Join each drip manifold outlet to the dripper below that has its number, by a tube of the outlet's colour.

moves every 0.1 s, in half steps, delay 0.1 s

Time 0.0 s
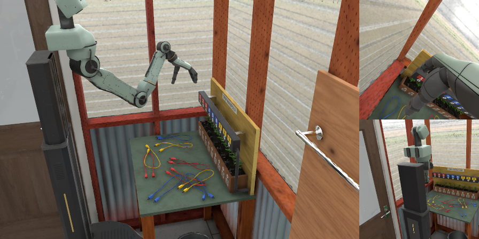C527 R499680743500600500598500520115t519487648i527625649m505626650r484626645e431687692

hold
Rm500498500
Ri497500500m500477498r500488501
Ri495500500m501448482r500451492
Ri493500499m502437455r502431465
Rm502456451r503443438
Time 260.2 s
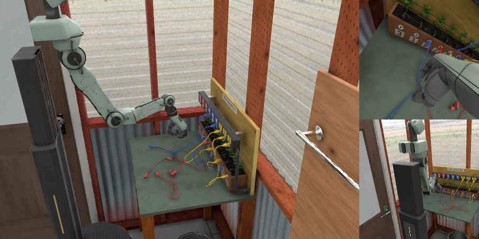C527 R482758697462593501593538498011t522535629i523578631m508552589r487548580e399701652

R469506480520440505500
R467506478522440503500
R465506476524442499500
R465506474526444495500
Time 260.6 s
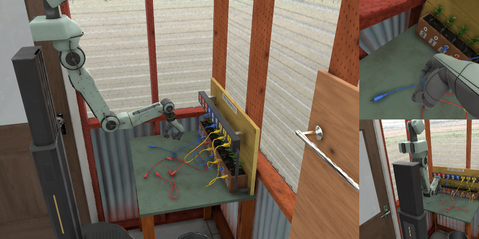C527 R474759692460592497581537546011t522535629i523578631m508552589r487548580e394703645

R463506470528444491500
R463506468531446489500
R465504470529454487500
R469504472525464485500
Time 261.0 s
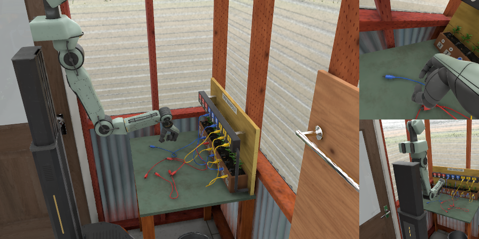C527 R467760686468595502556517581011t522535629i523578631m508552589r487548580e387705639

R475504479519474487500
R481502485514482491500
R488500491508488496500
R494502494502494498500
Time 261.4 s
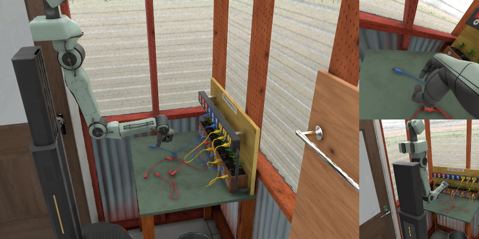C527 R462761682476597510541501591011t522535629i523578631m508552589r487548580e382706637

hold
R500500500500500500500
hold
hold
R491508512500498502500
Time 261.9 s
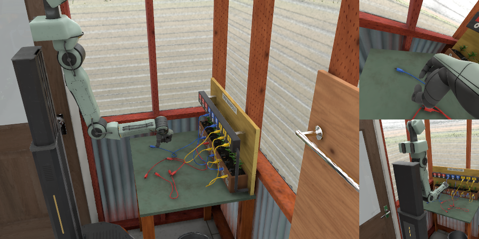C527 R462761682477597510540500592011t522535629i523578631m508552589r487548580e382706637

R483516525502498504500
R472522541504496506500
R464526550504494508500
R461528556504494508500
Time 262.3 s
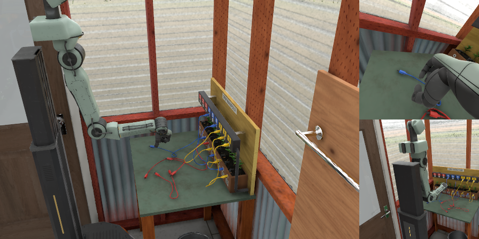C527 R458764687474596511538500593011t522535629i523578631m508552589r487548580e381707637

R461528552504496506500
R470526541502498504500
R481522525502498502500
R491516512
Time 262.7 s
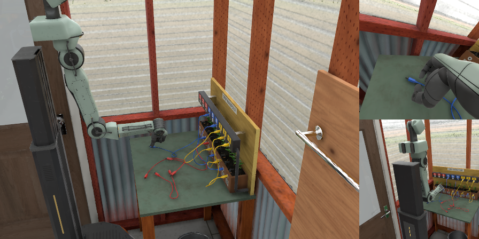C527 R449770699468594511534500594011t522535629i523578631m508552589r487548580e380707639

R498510504
R500504500
hold
hold
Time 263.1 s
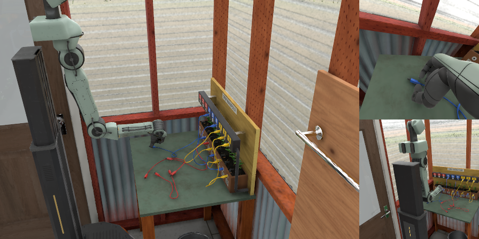C527 R449772700468594512534500594011t522535629i523578631m508552589r487548580e380707639

R498506508
R495514516
R497522518
R497524516
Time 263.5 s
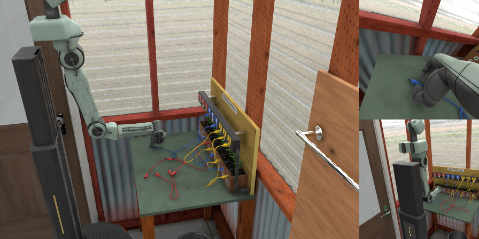C527 R448775702468594512534500594011t522535629i523578631m508552589r487548580e380707640

R498524510500502500500
R500524504
R500518502
R500510500
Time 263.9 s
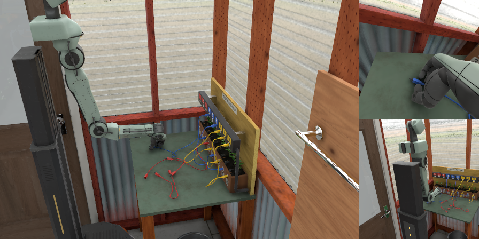C527 R448780704468594512535500594011t522535629i523578631m508552589r487548580e381706640

R500506500
hold
hold
R500500500t500503500i501496500
R500496500t500504500i501495500
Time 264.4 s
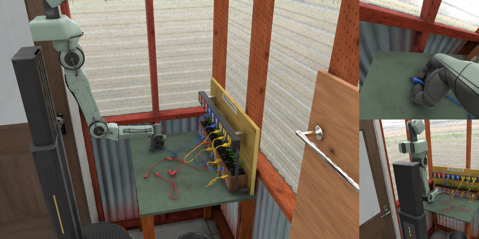C527 R448781704468594512535500594010t523536629i524577631m508552589r487548580e381706640

Ri501494500
R500496500t499503500i500495500
Ri500495500
R500498500t500502500i501495500
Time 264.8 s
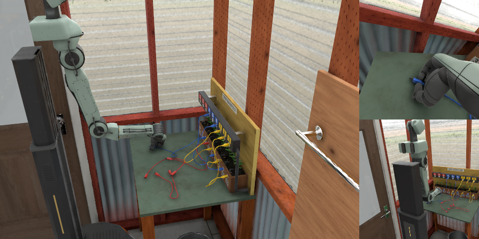C527 R448780704468594512535500594002t522540629i524569631m508552589r487548580e381706640

R500498500t501503500i501495500
Rt500499500i500499500
R500498500t500504497i500496497m500500499r500500499
R500494500t501506497i501494497m500500497r500500497
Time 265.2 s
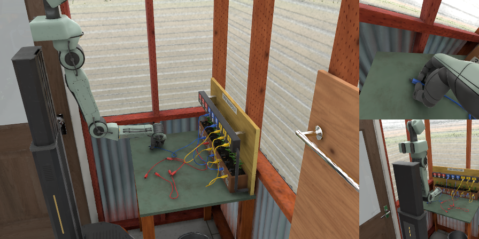C527 R448780704468594512535500594000t522540629i525567631m508552589r487548580e381706640

R500490500t501507497i501494497
R498486500i501493497m500500497r500501497
R498480500t500507497i501493496m500500497r500501497
R500478500t501508497i502492496m500500497r500501497
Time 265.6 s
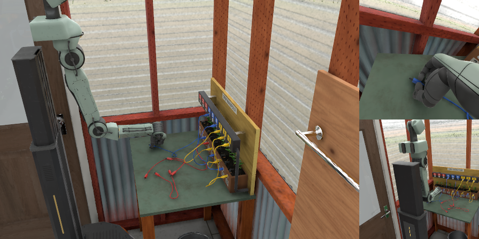C527 R448777704468594512535500594000t522541629i525567631m508552586r487549576e380707640

R500486500i502492495m500500496r500501497
R500494500t501509496i502491495r500501497
R500498500m500500497r500501497
Rt501510496i502490494m500501497r500500497
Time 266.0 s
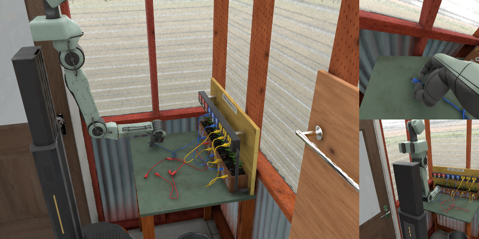C527 R448774704468594512535500594000t522541629i525567632m508552581r487551571e380707640

hold
Rt501511495i501489493m500501497r500501498
hold
hold
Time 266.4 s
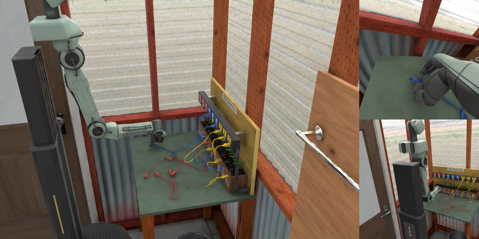C527 R448774704468594512535500594000t522542629i525567632m508554577r487551569e380707640

R504490498498502502500
R510476496496506504500
R521462489490514508500
R531454481481524513500
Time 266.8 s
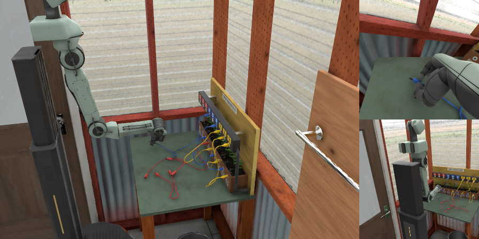C527 R449771703466594511538503592000t522542629i524567631m508554577r487552569e380707640

R541450476475534515500t502512494i503487492m500500499r500500499
R547450472471544517500t502515493i503485491
R546452468471552515500t502516492i502484490
R544454468471554511500i501484489
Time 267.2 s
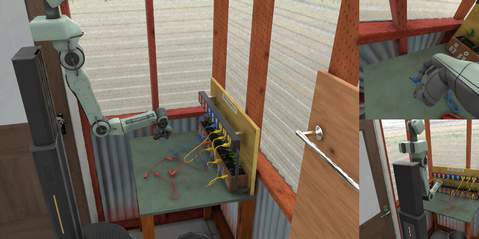C527 R459758696457590505565527571000t522542629i526567632m508554576r487552568e386706642

R540456470474556509500t502517491i502483488m500500501r500500501
R537456472478558505500
R537456472482558501500t502518491i504482488m500500502r500499501
R538456470482558501500t502518490i504482487
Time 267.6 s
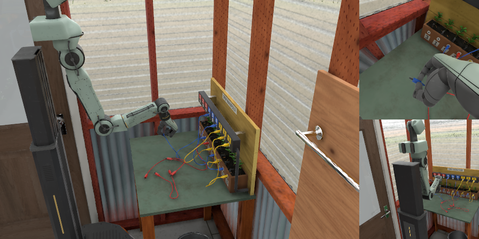C527 R468749690456589510587539531000t522542629i525567632m508554577r487551569e389705643

R538456470484560499500t502519490i504481487
R538456470486560495500
R540456470488560493500t503520489i505480486
R542454468490560494500
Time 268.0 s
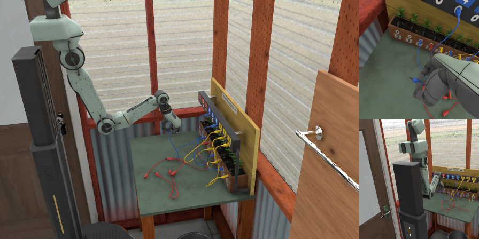C527 R476740684463591518592539490000t522542629i524567632m508554578r487551569e391704644

R544454468492560494500
R550456466494560492500t503521488i505479485m500500499r500501500
R558458467494560492500
R564458467492560492500t503522487i505478484r500501499
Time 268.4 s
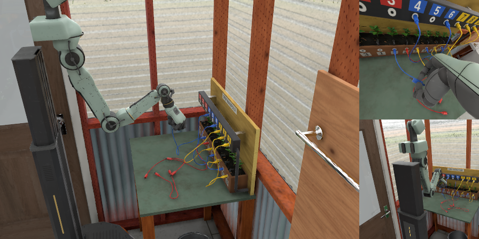C527 R489729676482594529576532443000t522542629i524567632m508554577r487551569e399701647

R570460465493560488500
R576462466493558486500t503523486i505477483m500500499
R582464468493558482500
R588466470491556478500
